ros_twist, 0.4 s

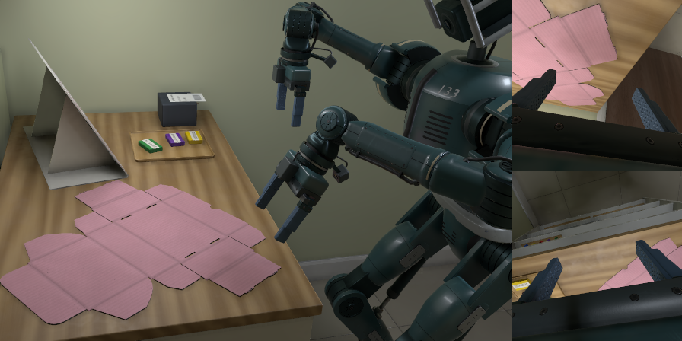R 400 -144 1009, 2 1 -100, 0 100 1, 105. L 537 201 934, 51 1 -86, -2 100 -1, 109. Base. Camera 837 1043 1464, -27 -86 -44, -96 26 7

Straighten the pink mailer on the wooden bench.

right_twist: {linear: {x: 0.210, y: 0.047, z: -0.101}, angular: {x: 0.02, y: -0.37, z: 0.06}}
right_gripper: {position: 0.047}
left_twist: {linear: {x: 0.038, y: 0.001, z: -0.055}, angular: {x: 0.01, y: -0.04, z: 0.36}}
left_gripper: {position: 0.051}
cmd_vel: {linear: {x: 0.000, y: 0.000}, angular: {z: 0.000}}
